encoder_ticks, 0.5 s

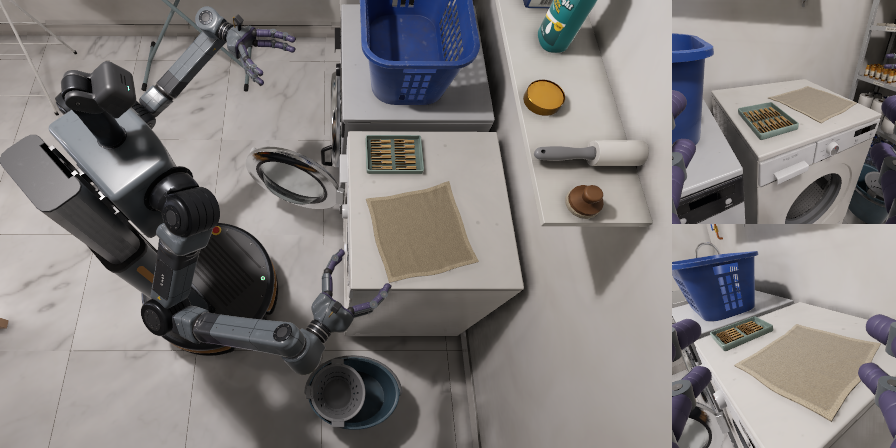R joints -38 1 86 131 119 -73 39, 295 -606 1066, 98 16 -9, 15 -98 -10, 132, tips 22 -76 176, 22 75 176, -22 75 176, -22 -75 176. L joints 14 22 0 99 -77 77 -154, 614 86 1103, 21 -98 -7, -98 -21 5, 151, tips 22 88 176, 22 -88 176, -22 -88 176, -22 88 176. Torso joints 628. Camera -26 -811 2243, 29 28 -91, 71 -71 1
1612,2064,3023,3533,3403,1216,2488,132,22,-76,176,22,75,176,-22,75,176,-22,-75,176,2209,2296,2050,3169,1173,2928,301,151,22,88,176,22,-88,176,-22,-88,176,-22,88,176,628

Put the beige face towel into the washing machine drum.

1577,2025,2757,3670,3012,1517,2691,99,22,-62,176,22,54,176,-22,54,176,-22,-54,176,2208,2296,2050,3170,1173,2928,301,151,22,88,176,22,-88,176,-22,-88,176,-22,88,176,628
